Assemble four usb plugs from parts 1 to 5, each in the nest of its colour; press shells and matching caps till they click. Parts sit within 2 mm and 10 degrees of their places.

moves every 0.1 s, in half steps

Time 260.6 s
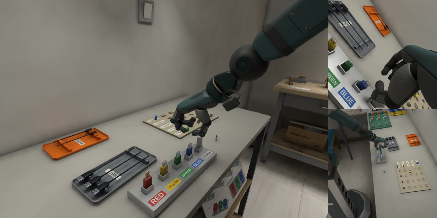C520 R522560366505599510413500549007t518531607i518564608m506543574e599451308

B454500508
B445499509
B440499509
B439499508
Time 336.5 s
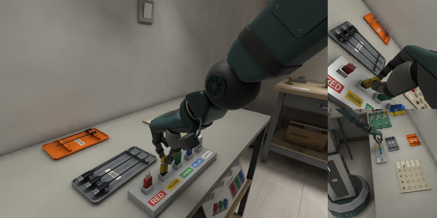C520 R504562341504599516427492568000t516536624i516556626m507544570e564452264

R500466500t500505499i501495498m500500498
R500466500t500504499i500496499
R500478500t501505499i501495499
Rm500500499
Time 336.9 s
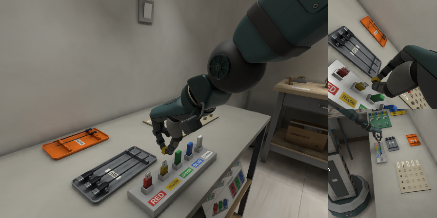C520 R504556341504599516427492568000t516536624i516556626m507544568e567451261

Rt500504499i500496499
Rt500503499i500497499
Rt500502499i500498499m500500501 B501500499
Rm500500502 B510500490
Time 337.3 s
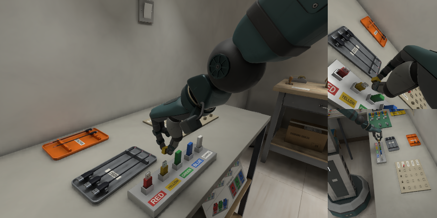C520 R504556341504599516427492568000t516535624i516556626m507544568e567451261

Rt500502500 B525499475
Rm500500502 B539498458
R499498497t500505499i500496499m500500501 B546498451
R501500503t500504499i500497499 B545498454
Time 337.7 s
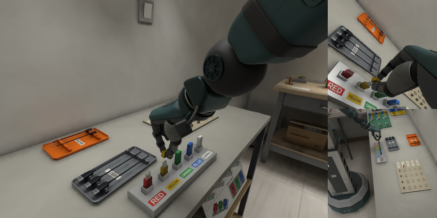C520 R504556337506599516436492576000t516536625i516556626m507544570e559451252

Rt500503499m500500499 B535498464
Rt500502499i500498499 B518499479
R501500503m500499500
Rm500500501
